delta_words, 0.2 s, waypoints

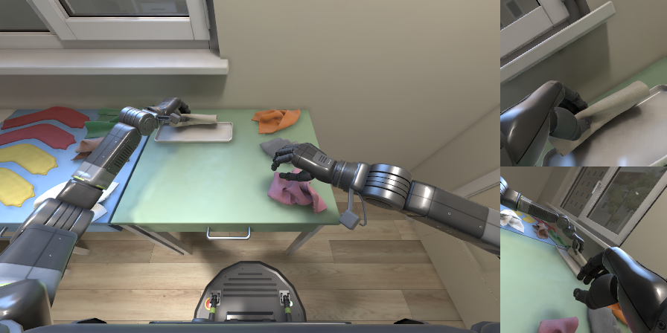R 79 388 260, -51 81 30, -62 -58 52, 14, tips 15 32 125, 21 61 125, 4 61 126, -13 62 121, -27 64 110. L -255 465 570, 24 88 41, -9 44 -90, 0, tips 16 -42 122, 21 -57 125, 4 -55 124, -13 -68 121, -28 -55 109. Base. Head 0 48. Camera 1290, 0 82 58, 100 0 0

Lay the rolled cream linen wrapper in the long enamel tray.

R up 1 open 1t500499500i500499500m500499500r500499500l500500500 L down 7 near 24 tipnear 2 tipleft 1t501491496i500507498m500501499r500500500l500501500 B500500500 E501500
